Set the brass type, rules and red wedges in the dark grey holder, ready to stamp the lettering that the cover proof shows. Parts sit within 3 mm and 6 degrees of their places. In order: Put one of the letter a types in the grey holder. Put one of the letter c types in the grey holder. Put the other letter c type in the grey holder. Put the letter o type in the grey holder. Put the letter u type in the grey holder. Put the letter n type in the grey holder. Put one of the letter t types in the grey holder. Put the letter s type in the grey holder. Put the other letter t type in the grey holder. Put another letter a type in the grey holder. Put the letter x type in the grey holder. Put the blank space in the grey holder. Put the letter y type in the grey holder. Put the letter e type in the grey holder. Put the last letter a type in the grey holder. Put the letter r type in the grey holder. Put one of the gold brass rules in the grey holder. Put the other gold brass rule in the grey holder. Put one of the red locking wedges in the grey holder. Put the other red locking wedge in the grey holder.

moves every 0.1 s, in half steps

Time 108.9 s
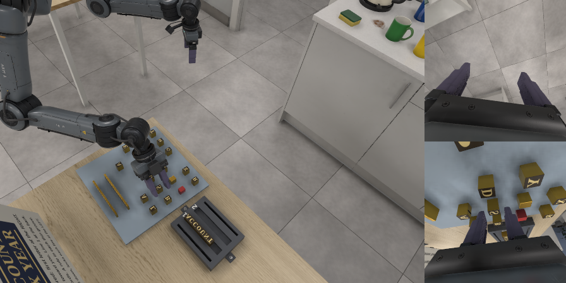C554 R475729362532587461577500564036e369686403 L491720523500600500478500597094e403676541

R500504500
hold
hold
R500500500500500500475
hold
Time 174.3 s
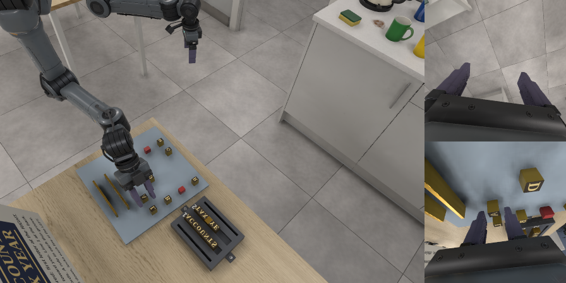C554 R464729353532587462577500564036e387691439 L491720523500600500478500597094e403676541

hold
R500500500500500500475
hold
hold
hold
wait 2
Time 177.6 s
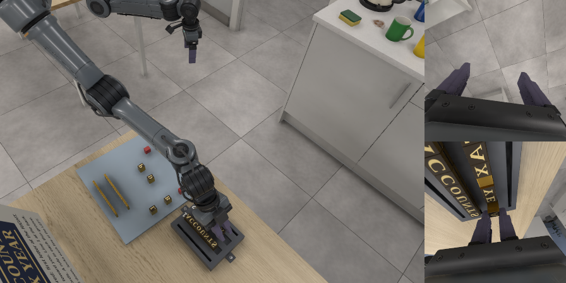C554 R524723326540586469572492569019e437666403 L491720523500600500478500597094e403676541

hold
R500502500
R500506500
R500508500
R498508499
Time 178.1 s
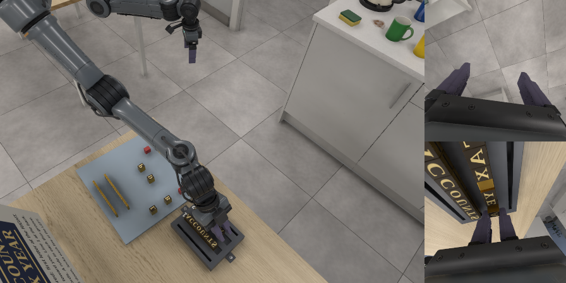C554 R524725326540586469572492569019e437666403 L491720523500600500478500597094e403676541

R494506498498500499500
R496506499497500503500
R498508501494500506500
R497512503493500508500
R497510503494500506500
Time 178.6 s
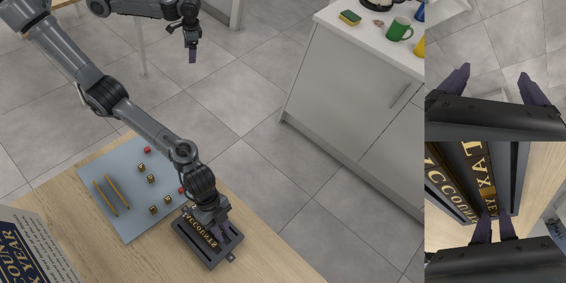C554 R524727327536587465572498569019e437666403 L491720523500600500478500597094e403676541

R499506502494500505500
R499504502
hold
hold
R498502499500500500510
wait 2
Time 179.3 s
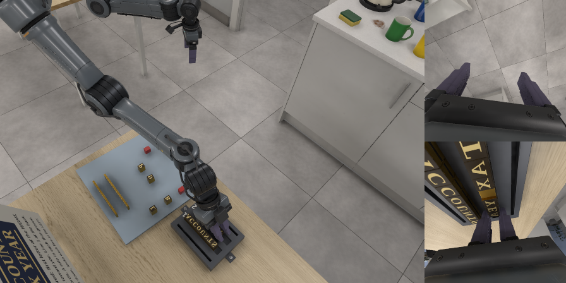C554 R524727327535586464572500569019e436667403 L491720523500600500478500597094e403676541

hold
hold
hold
R502496501
R502484501
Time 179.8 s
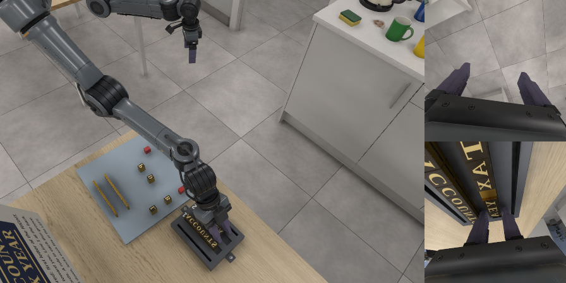C554 R523727327535586464572500569029e436667403 L491720523500600500478500597094e403676541

R499472504
R493466515498502499500
R486472533496504499500
R476486559
R467498576499504498507
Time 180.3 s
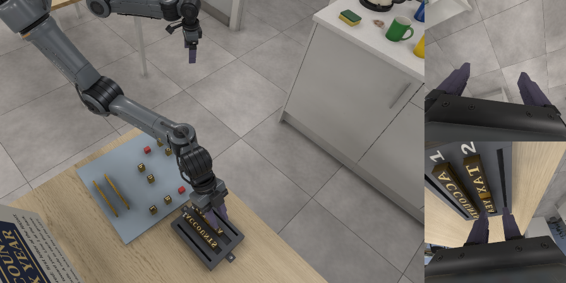C554 R519720336535585461574500567029e431673409 L491720523500600500478500597094e403676541

R462502583497504497500
R464502583
R465500581498504499500e450534539
R465500581497504497500
R465502581497504497500
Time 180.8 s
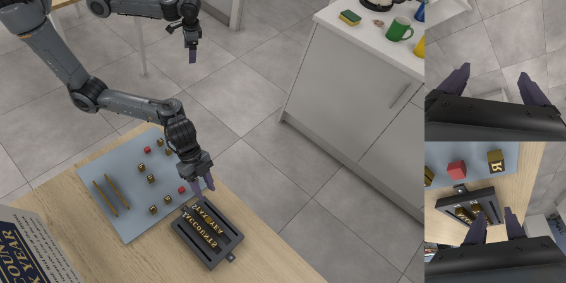C554 R509720359536583458576500565036e416684421 L491720523500600500478500597094e403676541

R468504572498504499500
R474508557498504499500
R484512539
R492514520498502499500
R498512508
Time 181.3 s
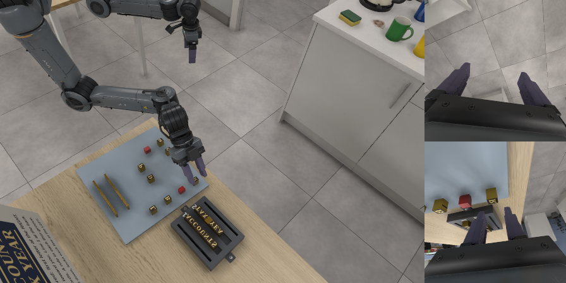C554 R504722370536582455578500563036e407688426 L491720523500600500478500597094e403676541

R499508502
hold
hold
R501514498
R501528496500498500500
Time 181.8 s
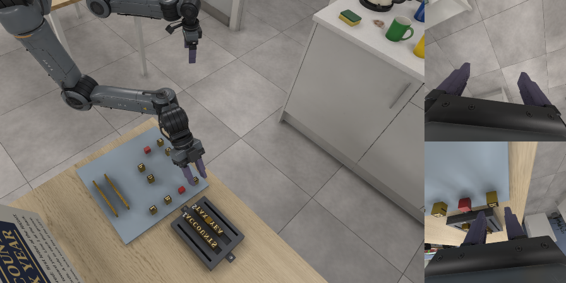C554 R504725370536582455578500563036e407688427 L491720523500600500478500597094e403676541

R500530500
R499522502
R500510500
hold
hold
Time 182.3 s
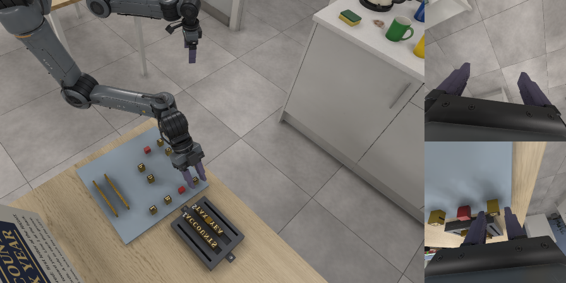C554 R504729370536582456577500564036e406688429 L491720523500600500478500597094e403676541

R500500500500498500475
hold
R500500500500500500500
hold
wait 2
R500498500
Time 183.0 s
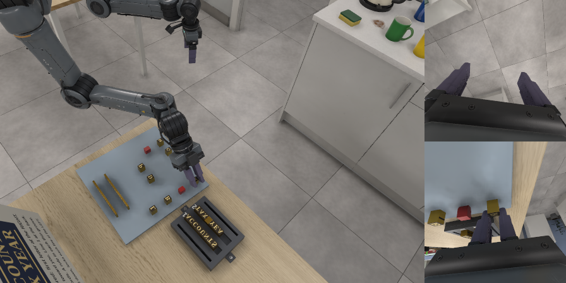C554 R504729370537582456577500564019e406688429 L491720523500600500478500597094e403676541

R500486500
R501472498
R505458489501498498500
R511448476502498499500
R523454453502498499500
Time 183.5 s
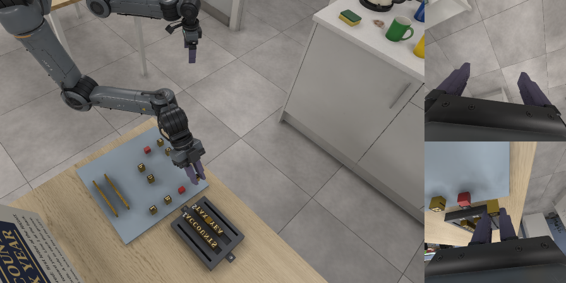C554 R505721368538582457576499565019e408688425 L491720523500600500478500597094e403676541

R534466431503498497500
R539480420503498497500
R540492418
R540498418501498496500
R540498418501496496500
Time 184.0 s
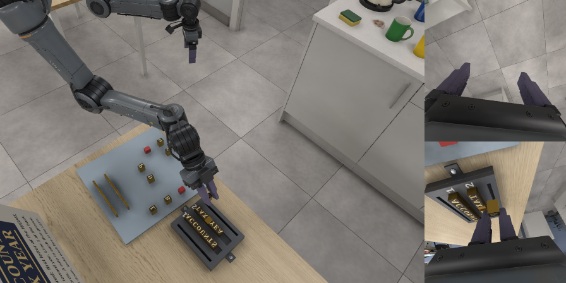C554 R515716347540582459575496566019e422681419 L491720523500600500478500597094e402676541

R538498417501496496500
R538500416
R537504419501498496500
R534510429503496497500
R522524456
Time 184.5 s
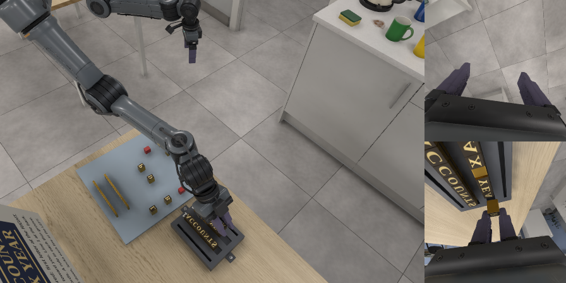C554 R526717325543582462573493568019e436668406 L491720523500600500478500597094e402676541

R510534482501498496500
R502532499
R499520502
hold
R501502498
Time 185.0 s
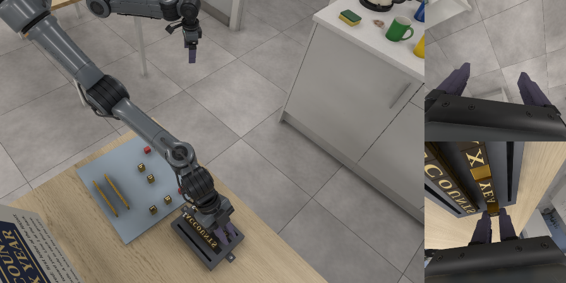C554 R527723323545581463572491569019e437666404 L491720523500600500478500597094e403676541

hold
hold
hold
R499504502
R499508502
R498510499499500502500
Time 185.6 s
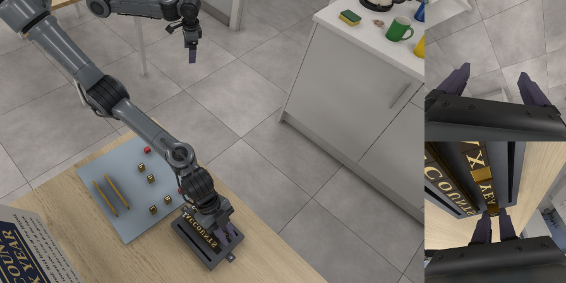C554 R527724323545581463572491569019e437666403 L491720523500600500478500597094e403676541

R497506497
R498504499497500503500
R497508503494500506500
R496510505491500508500
R499510504493500508500
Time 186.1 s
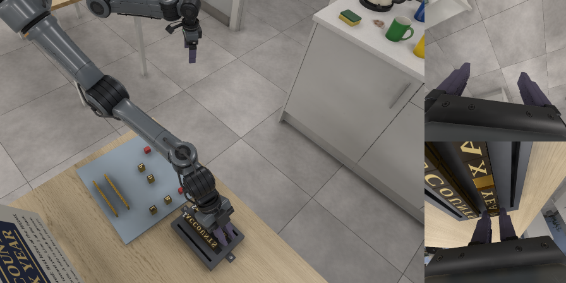C554 R527726323541582460572497569019e437666403 L491720523500600500478500597094e403676541

R499508502496500505500
hold
hold
R499502502500500500510
hold
hold
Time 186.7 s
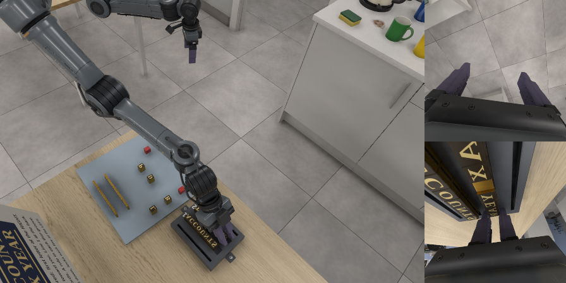C554 R527727324540582458573500569019e437666403 L491720523500600500478500597094e403676541

hold
R500500500
R500490500
R500476500
R490466505502500501500
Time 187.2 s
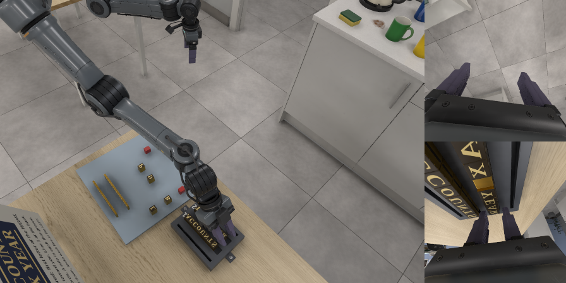C554 R526725324539582458572500569029e437667403 L491720523500600500478500597094e403676541

R474460511503500503500
R449470522503502503500
R427486532503502503500
R435498528e442544520
R469502512e451524489
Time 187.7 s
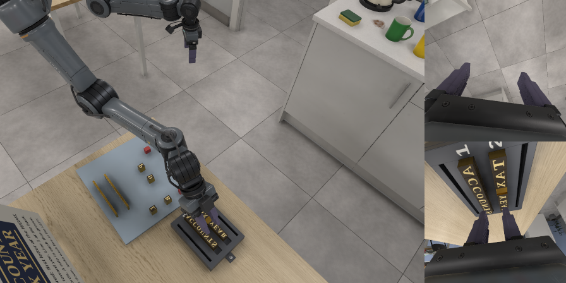C554 R514718329538584460573500568029e425677410 L491720523500600500478500597094e403676541

Re460512467
Re462508459
Re464504460
Re468498461
Re472494460
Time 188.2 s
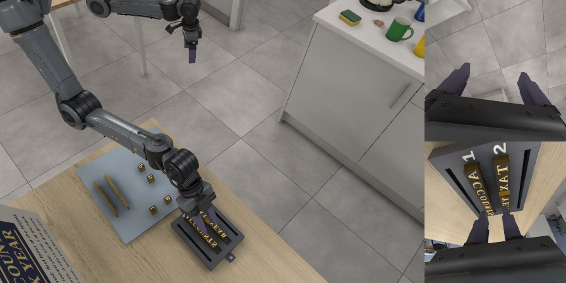C554 R512719330537584460573500568029e415679399 L491720523500600500478500597094e403676541

Re475492459
Re479490458
Re481486459
Re484480457
Re487476454
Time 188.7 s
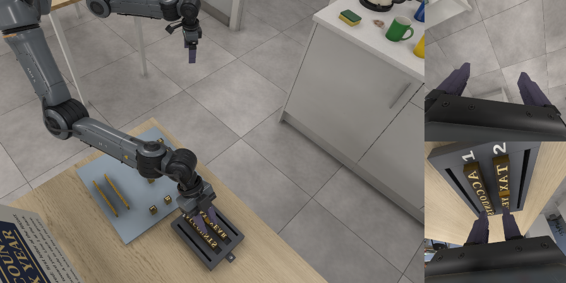C554 R512719330537584460573500568029e409675387 L491720523500600500478500597094e403676541

R498500501502500501493e489474455
R468500515e467498479
R432500531504502501500e440526513
R410506542505502504500
R406504540505502504500
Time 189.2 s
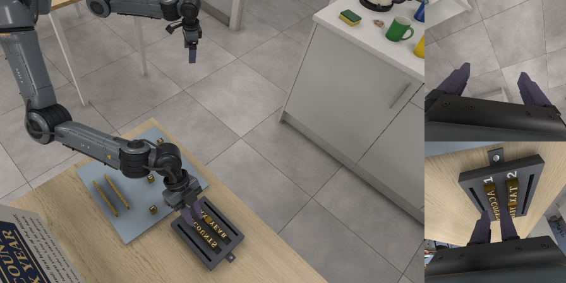C554 R500719336536585461574500568022e397677385 L491720523500600500478500597094e403676541

R411500538503502503500
R411500538503502503500
R409502539503502503500
R409502539505502504500
R409502539505502506500
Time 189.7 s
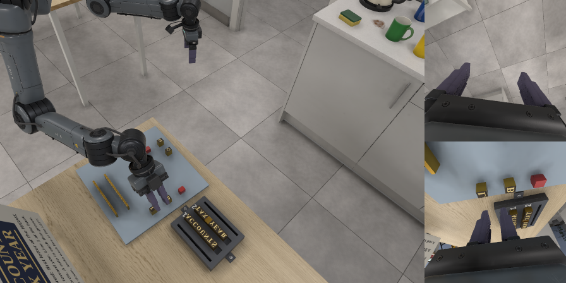C554 R475719346533587464575499567022e380687402 L491720523500600500478500597094e403676541

R411502540
R409502539503502503500
R407502538505502504500
R412502540505502504500
R419504540503502505500
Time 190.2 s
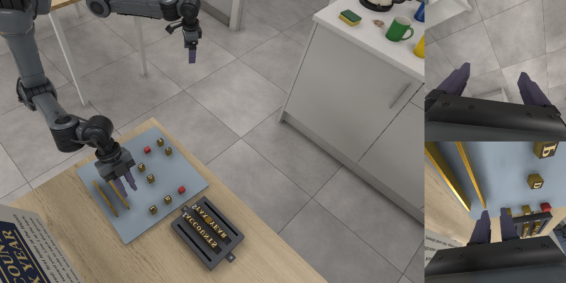C554 R450719357530589466575499566022e373691429 L491720523500600500478500597094e403676541

R434510530503502505500e495498559
R452518519503502503500e487498528
R476520509503502503500e470496501
R491520503e458494481
R498512499e468494480
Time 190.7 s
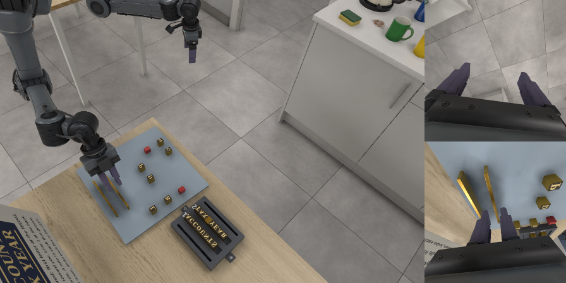C554 R439723362527591467576500565022e365690434 L491720523500600500478500597094e403676541

R500506500e490498493
hold
hold
R502514499
R502528499
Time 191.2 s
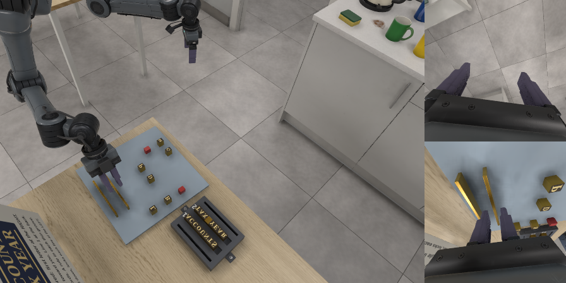C554 R440725362527591468576500565022e361689431 L491720523500600500478500597094e403676541

R498528499
R499522502
R501512502
hold
hold
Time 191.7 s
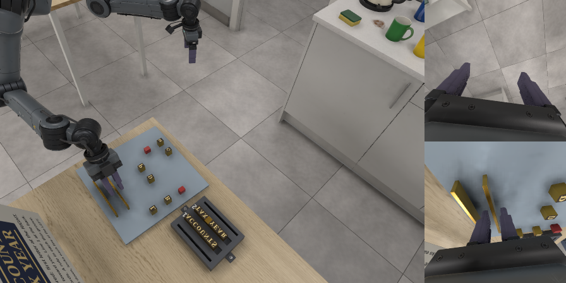C554 R439730362527591468576500564022e351685424 L491720523500600500478500597094e403676541

R500500500500500500478
hold
hold
hold
hold
hold
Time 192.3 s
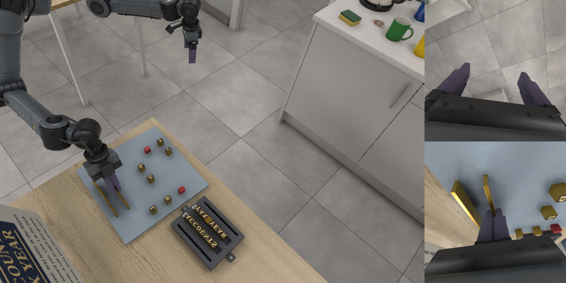C554 R439730362527591468576500565005e351685424 L491720523500600500478500597094e403676541

R500498500
R502486499
R506470495501498498500
R522460488
R538456478501500498500
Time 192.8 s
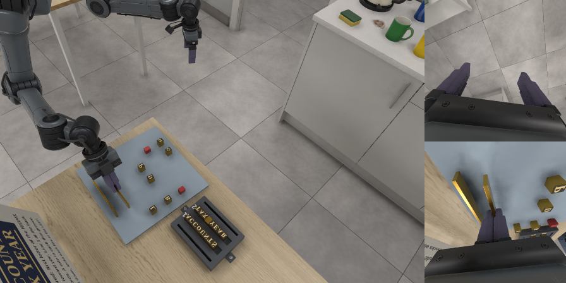C554 R441724360528591468576499565005e364690431 L491720523500600500478500597094e402676541

R560464462501500496500
R575476452501498496500
R580486445501498496500
R580494445501498496500
R583496446501498496500
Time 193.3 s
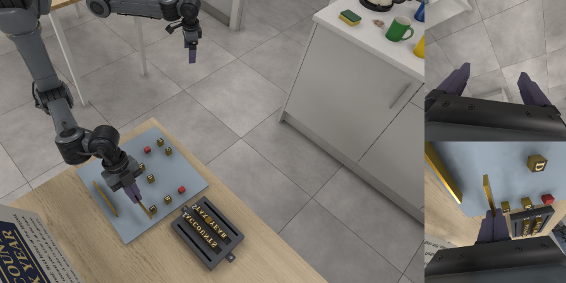C554 R458719349531590470575496566005e387691420 L491720523500600500478500597094e402676541

R583498446501498496500
R583498448502498494500
R581498447502498494500
R581496447
R583496446499498496500
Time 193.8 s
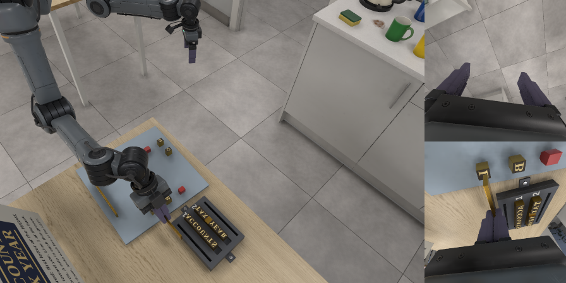C554 R483719334534590473574492567005e397684398 L491720523500600500478500597094e402676541

R580498449500498494500
R573502453502498494500
R557510463502498494500
R541516475502498494500
R522516488
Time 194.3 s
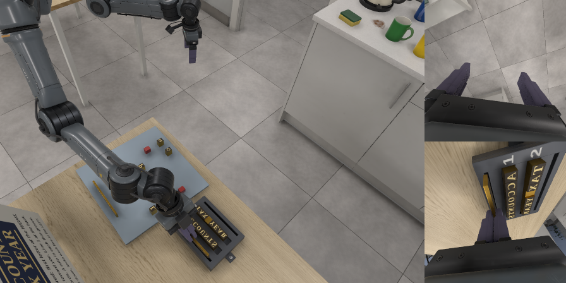C554 R501721322539589475572488569005e408674385 L491720523500600500478500597094e402676541

R507514496
hold
hold
hold
R500500500
R500504500
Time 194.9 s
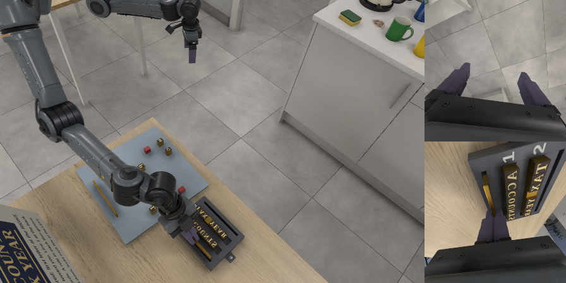C554 R502723322539588475572488569005e408673384 L491720523500600500478500597094e403676541

R500508500
R498508499
R496506501498498501500
R497506503494498505500
R499508502494500506500
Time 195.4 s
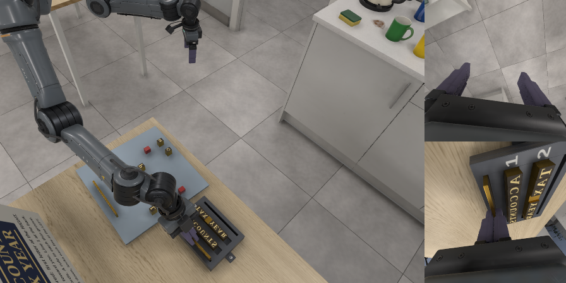C554 R502725322538588473571490569005e407674384 L491720523500600500478500597094e403676541

R501510502495500511500
R502510501494500513500
R502506501496500511500
R502504501500500508500
hold
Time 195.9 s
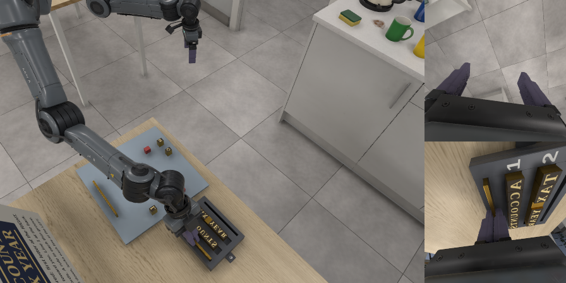C554 R502728322530591470572499569005e409671382 L491720523500600500478500597094e403676541

R500502500
R500502500500500500500
hold
R500500500
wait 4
R500500500500500500510
hold
hold
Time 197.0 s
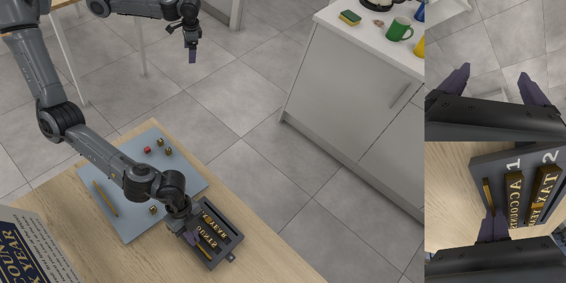C554 R502728322529591470572500569005e409671382 L491720523500600500478500597094e403676541

hold
hold
hold
R500492500
R500478500
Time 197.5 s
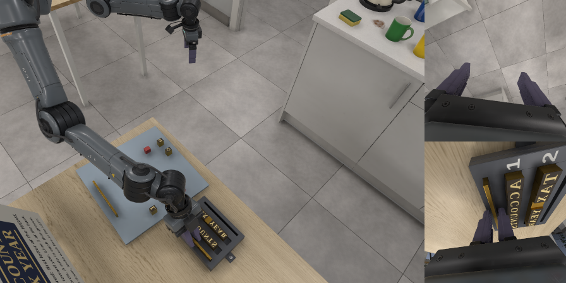C554 R502727322529591470572500569015e410671382 L491720523500600500478500597094e403676541

R492470506
R475470513500502500500
R451480525500502500506
R426492536
R410500542499502502500
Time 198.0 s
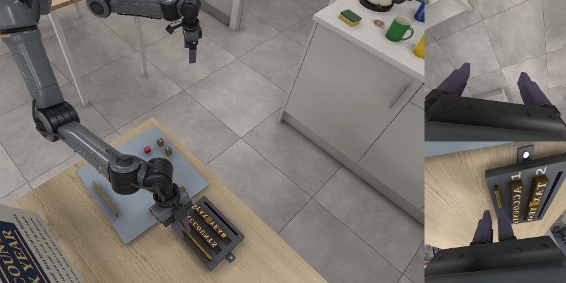C554 R492720327529590469573500569015e402678389 L491720523500600500478500597094e403676541

R406502542
R407502543502502501500
R407502545502504501500
R409502545
R407502545
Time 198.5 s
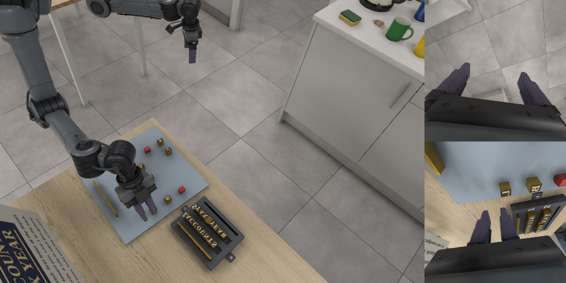C554 R466720339528591469574500567021e388689409 L491720523500600500478500597094e403676541

R407502545500502500500
R409502545
R411502544
R416502543501502502500
R426504538
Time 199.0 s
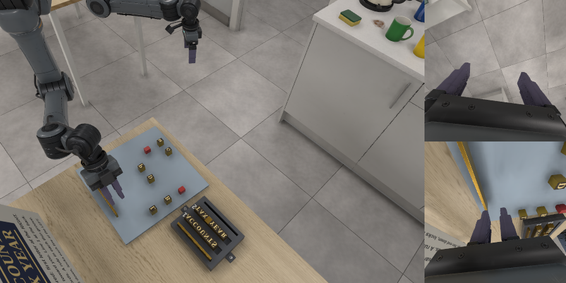C554 R441720351528591468575500566021e385691436 L491720523500600500478500597094e403676541

R441508530500502500500e497494549
R461512519500502500500e466498521
R479516506e448500499
R495514503
hold
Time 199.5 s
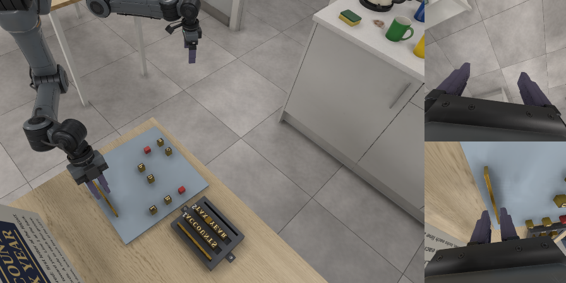C554 R431723355527591468576500565021e378691441 L491720523500600500478500597094e403676541

hold
hold
hold
R501516498
R501530498
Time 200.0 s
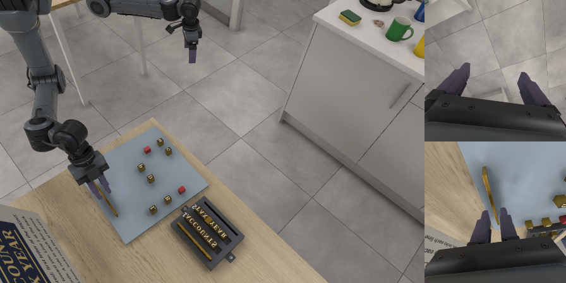C554 R432725355527591468576500565021e373690440 L491720523500600500478500597094e402676541

R496530501
R499522502
R501512502
hold
hold
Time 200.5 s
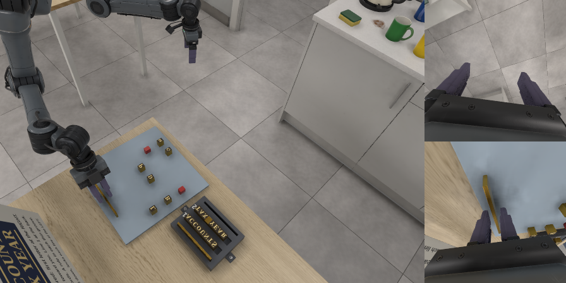C554 R432730355527591468576500565021e361688436 L491720523500600500478500597094e403676541

R500500500500500500478
hold
hold
hold
hold
hold
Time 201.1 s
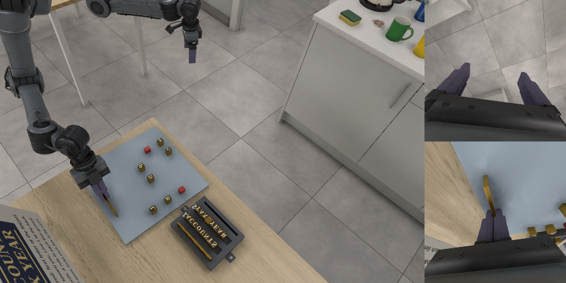C554 R432730355527591468576500565005e361688436 L491720523500600500478500597094e403676541

hold
hold
R500496500
R502484499
R509470499501500498500
R525456495
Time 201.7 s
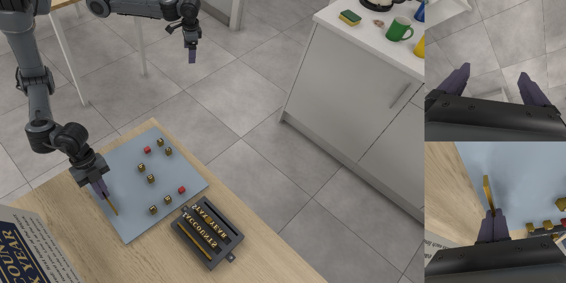C554 R433725355528591468576499565005e369690438 L491720523500600500478500597094e402676541

R542450494501498498500
R568458489501498496500
R591472484
R599484478501498498500
R603492479501498496500
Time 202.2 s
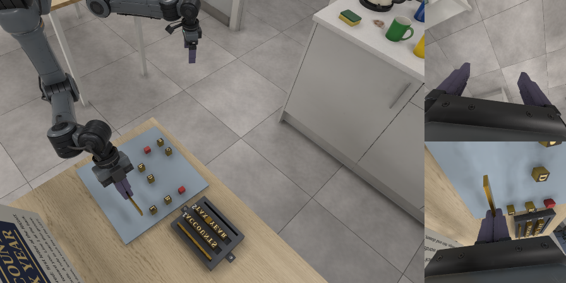C554 R454717351530590470575497566005e389691431 L491721523500600500478500597094e403676541

R608498483502498494500
R609498485502498494500
R605498484501498496500
R606498482501498496500
R606498482502498494500
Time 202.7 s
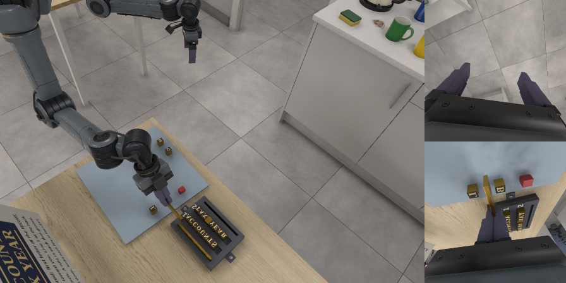C554 R481718347533590472574494567005e393688408 L491720523500600500478500597094e402676541

R608496483502498494500
R608496483502498494500
R608496483500498494500
R603498483500498494500
R595502483502498494500
